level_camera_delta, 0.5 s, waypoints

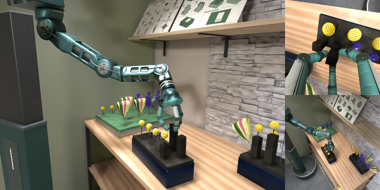R 132 297 764, 14 98 -16, -19 18 97, 30, tips 0 -21 152, 24 14 152, -19 11 152. Base. Camera 489, 0 21 98, 100 -1 0

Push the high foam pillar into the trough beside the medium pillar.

R500465500500500500522t500489500i509505500m490506500 B500500500
